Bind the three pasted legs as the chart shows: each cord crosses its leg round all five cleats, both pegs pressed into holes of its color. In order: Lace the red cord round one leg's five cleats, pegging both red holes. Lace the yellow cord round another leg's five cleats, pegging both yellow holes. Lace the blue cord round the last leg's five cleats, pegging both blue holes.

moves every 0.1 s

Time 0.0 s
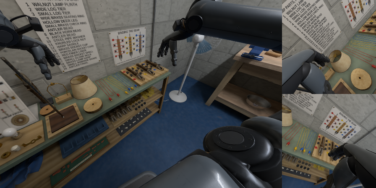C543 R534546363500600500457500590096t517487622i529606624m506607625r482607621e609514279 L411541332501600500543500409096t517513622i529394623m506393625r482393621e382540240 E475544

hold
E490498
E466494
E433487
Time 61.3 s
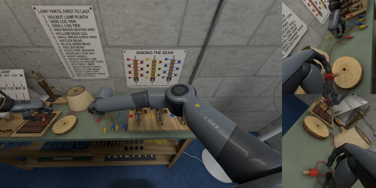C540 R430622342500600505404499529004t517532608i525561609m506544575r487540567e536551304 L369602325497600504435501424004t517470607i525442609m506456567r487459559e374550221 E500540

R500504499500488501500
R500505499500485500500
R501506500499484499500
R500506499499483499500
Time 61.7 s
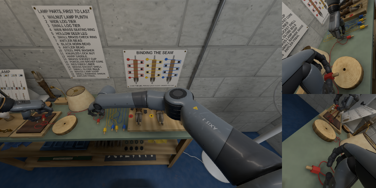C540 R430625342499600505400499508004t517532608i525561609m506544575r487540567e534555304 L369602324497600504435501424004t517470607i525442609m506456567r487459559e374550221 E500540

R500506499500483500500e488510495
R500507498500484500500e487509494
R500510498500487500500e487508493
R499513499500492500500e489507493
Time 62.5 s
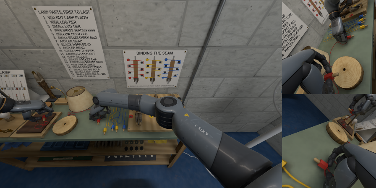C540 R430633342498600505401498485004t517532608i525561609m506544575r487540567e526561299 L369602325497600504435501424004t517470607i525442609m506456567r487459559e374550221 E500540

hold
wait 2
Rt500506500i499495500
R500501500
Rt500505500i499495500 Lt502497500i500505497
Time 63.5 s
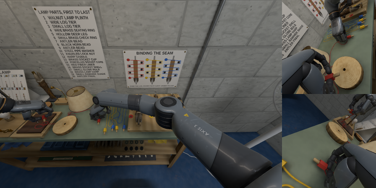C540 R430633342498600505401498485000t517538608i524552610m506544575r487540567e526561299 L369602325497600504435501424004t518470608i525443609m506456567r487459559e374550221 E500540

Rt500504500i499495498
Rt501501499i500498498
R500501499t501502499i500497498m500500497r500500498
R500500499r500500497
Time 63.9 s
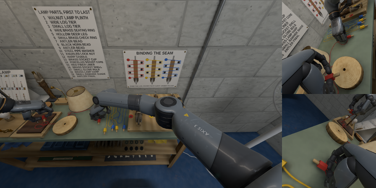C540 R430633342498600505401499485000t517538607i524552609m506544574r487540566e526561299 L369602325497600504435501424004t518471608i525443609m506456567r487459559e374550221 E500540

R500498500m500500497 Lt500496499i500503499m500500501r500500501
R500493500m500500497r500500497
R501487500
R501481500m500500498r500501498 L501499500t500497499m500500501
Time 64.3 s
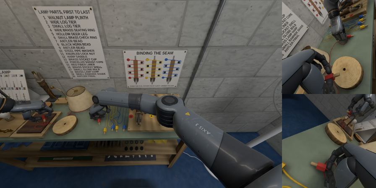C540 R430630342498600505401499485000t517538608i524552609m506544570r487540563e527560300 L369603324497600504435501424004t518470608i525443609m506456567r487459560e374550221 E500540

R502475502501502500500
R506467505503506500500
R511460508505511500500e525463512 L500500500
R514458509506514500500
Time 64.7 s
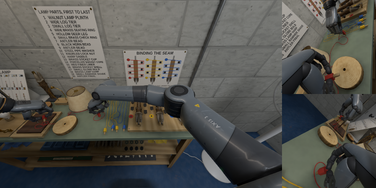C540 R432616344498600509400499494000t517537608i524551609m506544569r487541562e535549304 L369602325497600504435501424004t518470608i525443609m506456568r487459560e374550221 E500540

R515459510506514500500
R518462513507515500500
R522467517507516499500
R529476522507516499500
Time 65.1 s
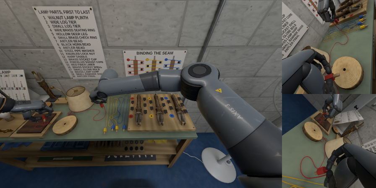C540 R441600350502598519401499516000t517537608i524551609m506544569r487541562e545532305 L369602325497600504435501424004t518470608i525443609m506456568r487459560e374550221 E500540

R535485527507516500500 L502500501500501500500
R538492529507516500500e523485498 L508501505500502500500
R539496530507515500500e521489498 L515502511500504500500
R539496530507515499500 L524502517500506500500
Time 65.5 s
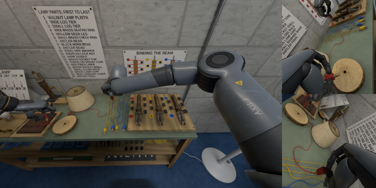C540 R456595363508596528408497538000t517537608i524551609m506544569r487541562e555525305 L372603327497600504432501427004t518470608i525443609m506456568r487459560e374548224 E500540

R539497529507515499500 L530503521500508500500
R538498529507515500500 L531503521500508500500
R537500529506514500500 L531503521501508500500
R532506525505512499500 L531503522501509500500
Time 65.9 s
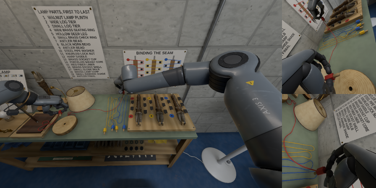C540 R473594375516592535418492557000t517537608i524551609m506544569r487541562e563526305 L385604336497600504424501435004t518470608i525443609m506456568r487459560e374545234 E500540

R526514520504509499500 L532504523501509500500
R518519515503505500500 L532504523501508500500
R513522511502502500500e504512502 L532505522500508500500
R510524507 L531508521500508500500
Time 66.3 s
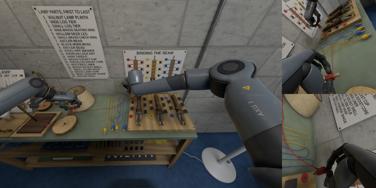C540 R482602383519591537424490564000t517537608i524551609m506544569r487541562e566532305 L399606346498600504416501446004t518470608i525443609m506456568r487459560e375556245 E500540

R509523506 L529512519501508500500
R507519505 L527516517501508500500
R504513503 L526517516501508500500
R502506501 L525518515501507500500
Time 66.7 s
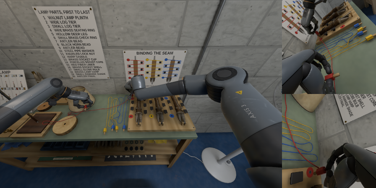C540 R485610384519591537424490564000t517537608i524551609m506544569r487541562e566537306 L410612353498600505411501455004t518470608i525443609m506456568r487459560e380566256 E500540

R500502500 L521518512501506500500
L513519506500504499500
L506521500500502500500
L501521496500501500500
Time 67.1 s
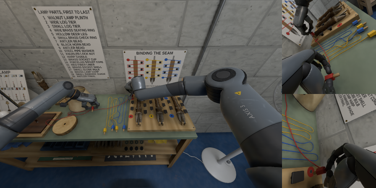C540 R485611385519591537424490564000t517537608i524551609m506544569r487541562e566538306 L418622357499600505407501462004t518470608i525443609m506456568r487459560e383572261 E500540

L499518492501501500500
L496512487501502500500
L494507482500504500500e493495487
L494504479500504500500
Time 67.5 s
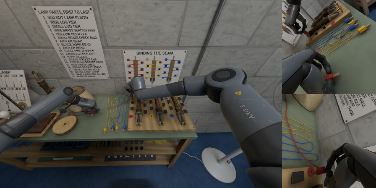C540 R485611385519591537424490564000t517537608i524551609m506544569r487541562e566538306 L416628352499600505406501466004t518470608i525443609m506456568r487459560e382572257 E500540

L494503479500504500500
L494503479499504500500
R501499500 L495503479499504500500
L496502479
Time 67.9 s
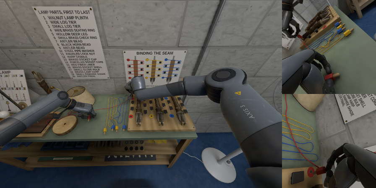C540 R485611385519591537424490564000t517537608i524551609m506544569r487541562e567538306 L414629343499600505404501471004t518470608i525443609m506456568r487459560e379569250 E500540

L497502479500501499500
L498502478
L498502478
R500500500 L498503480
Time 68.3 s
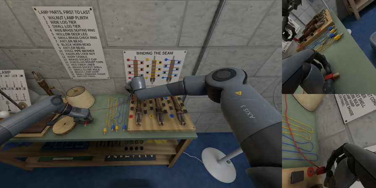C540 R485611385519591537424490564000t517537608i524551609m506544569r487541562e567538306 L413630334500600506404502472004t517470608i525443609m506456568r487459560e376565242 E500540

L498503483
L499502486
L499503488e498490494
L499503491
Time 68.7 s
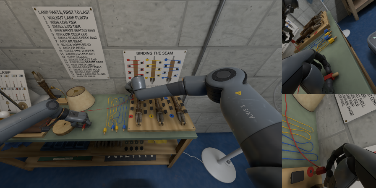C540 R485611385519591537424490564000t517537608i524551609m506544569r487541562e567538306 L412630328500600506404502472004t517470608i525443609m506456568r487459560e375561237 E500540

L500504493
R499500500 L500504496499500500500
hold
L499503499
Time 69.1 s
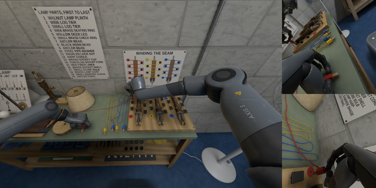C540 R485611385519591537424490564000t517537608i524551609m506544569r487541562e566538307 L412631326500600506404501472004t517470608i525443609m506456568r487459560e374559236 E500540

hold
hold
hold
Lt501498500i500501500
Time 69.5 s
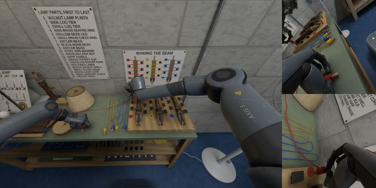C540 R485611385519591537424490564000t517537608i524551609m506544569r487541562e566538306 L412631326500600505404501472004t517470608i525443609m506456568r487459560e374559236 E500540

Lt500501500i500501500
Li500499500
Lt500502500i500498500
Lt500503500i500497500
Lt500503500i500497500
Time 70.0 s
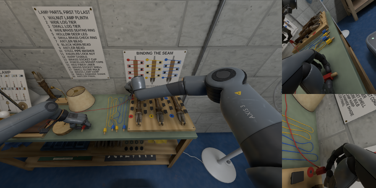C540 R485611385519591537424490564000t517537608i524551609m506544569r487541562e566538306 L412631326500600505404501472008t516473607i525440609m506456568r487459560e375559236 E500540

Lt501508501i501489500m500500503r500501502
R501500500 L501500501t501506500m500500505r500501504
Lt501502500i501493500m500500505r500501505
Lt500498500i500499500
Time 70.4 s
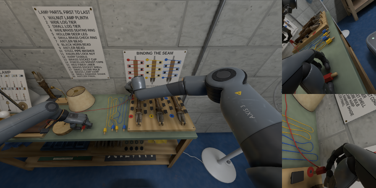C540 R485611385519591537424490564000t517537608i524551609m506544569r487541562e567538306 L412631326500600505404501472018t517479608i526431609m506456573r487460564e375560236 E500540

Lm500500502r500500503
hold
L500497500
L500492500
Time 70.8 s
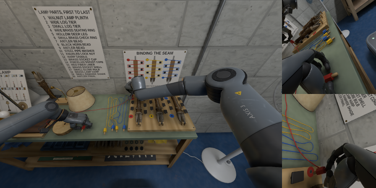C540 R485611385519591537424490564000t517537608i524551609m506544569r487541562e567538306 L412631326500600505404501472016t517476608i526432609m506456574r487460567e375559236 E500540

L500486500
L500481501
L500480505
L500483510
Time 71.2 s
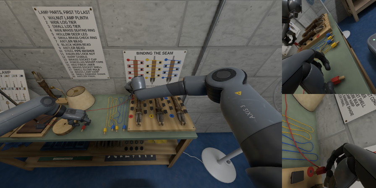C540 R485611385519591537424490564000t517537608i524551609m506544569r487541562e567538307 L412623328500600505404501472016t517476608i526432609m506456574r487460567e374556236 E500540

L498488513
L498493511
L500496507
L500498503
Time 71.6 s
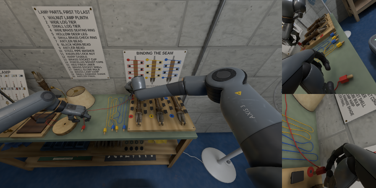C540 R485611385519591537424490564000t517537608i524551609m506544569r487541562e567538306 L412620331500600505404501472016t517476608i526432609m506456574r487460567e375558239 E500540

L500499501
hold
hold
hold
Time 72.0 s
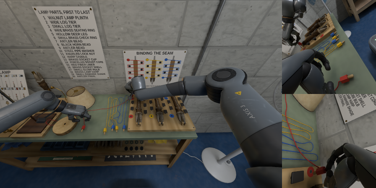C540 R485611385519591537424490564000t517537608i524551609m506544569r487541562e567538306 L412620332500600505404501472016t517476608i526432609m506456574r487460567e375558239 E500540

Le500504498
Le502519497
L501499500e505533497
Le507536496
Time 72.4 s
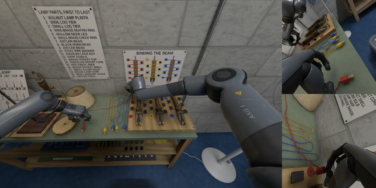C540 R485611385519591537424490564000t517537608i524551609m506544569r487541562e567538306 L412620331500600505404502472016t517476608i526432609m506456574r487460567e376565238 E500540

L500500501e510537498
L500500501e512537500
L500499501e515537502
Le517536503
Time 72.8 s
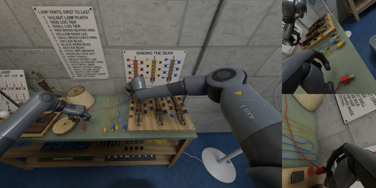C540 R485611385519591537424490564000t517537608i524551609m506544569r487541562e567538306 L412620332500600505404502472016t517476608i526432609m506456574r487460567e381582238 E500540

Le513524503
hold
hold
hold
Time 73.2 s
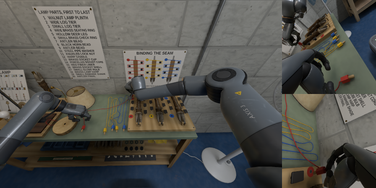C540 R485611385519591537424490564000t517537608i524551609m506544569r487541562e567538306 L412620332500600505404502472016t517476608i526432609m506456574r487460567e384588239 E500540

hold
L499504500501496500500t500496500i499505500
L499508500501492500500
L498514499500488500500i499505500
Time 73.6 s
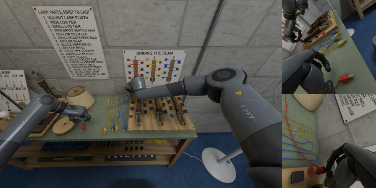C540 R485611385519591537424490564000t517537608i524551609m506544569r487541562e567538306 L411622332500600505407502465010t517473608i526436609m506456574r487460567e384588237 E500540

L498518500500485500500t500498500i499504500
L499519500500489500500t500498500
L500516500500494500500t500498500
L500513500t500497500
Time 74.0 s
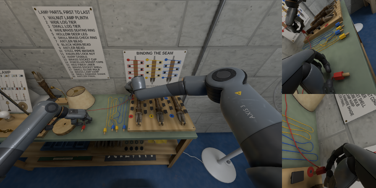C540 R485611385519591537424490564000t517537608i524551609m506544569r487541562e567538306 L411630332499600504413501451006t517471608i525439609m506456574r487460567e386591233 E500540

L500511499t500500499i500502499
L500508500t501500499i500503499m500500498r500500498
L500505500t500501500i500501500m500500501r500501500
Lt500498500i500501500m500500499r500500499
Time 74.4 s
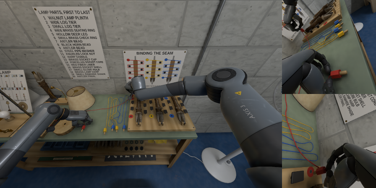C540 R485611385519591537424490564000t517537608i524551609m506544569r487541562e567538307 L410632332499600505413502451005t518470607i525441608m506456574r487460566e386592232 E500540

Lm500500498r500500498
hold
L500502500t500498500m500500497r500500497
Li500501500m500500497
R500500500 L500501499r500499498
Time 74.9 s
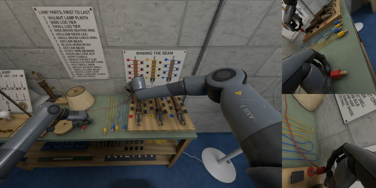C540 R485611385519591537424490564000t517537608i524551609m506544569r487541562e567538307 L410632332499600505413502451002t517468607i525442608m506456571r487460563e386592232 E500540

Li500501500
R499500500 Lt500499500i500501500
L499500499i500501500
Li500501500
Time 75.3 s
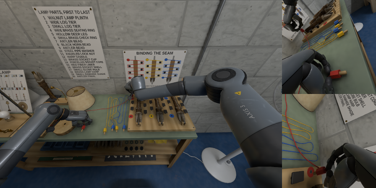C540 R485611385519591537424490564000t517537608i524551609m506544569r487541562e566538306 L410632331499600505413501451000t517466606i525443608m506456569r487459562e387592232 E500540

Li500501500
Lt500499500
Li500501500
Lt500498500i500502500r500500499
